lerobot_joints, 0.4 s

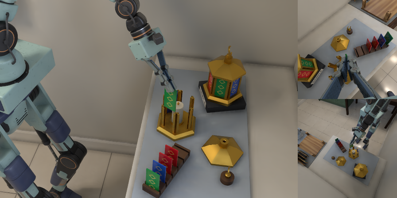R joints -76 33 -56 120 10 13 37, 543 160 245, 57 -15 -81, -25 -97 0, 3. Torso joints 400. Base. Camera 836 -681 1073, -28 65 -71, 92 40 0
{"j1.pos": -76.0, "j2.pos": 33.1, "j3.pos": -56.3, "j4.pos": 120.2, "j5.pos": 9.6, "j6.pos": 12.9, "j7.pos": 37.0, "grip.pos": 2, "t1.pos": 399.6, "forward.pos": 0.0, "left.pos": 0.0, "turn_left.pos": 0.0}

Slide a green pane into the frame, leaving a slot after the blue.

{"j1.pos": -74.2, "j2.pos": 34.2, "j3.pos": -54.3, "j4.pos": 120.4, "j5.pos": 10.2, "j6.pos": 11.2, "j7.pos": 36.9, "grip.pos": 0, "t1.pos": 399.6, "forward.pos": 0.0, "left.pos": 0.1, "turn_left.pos": 0.0}
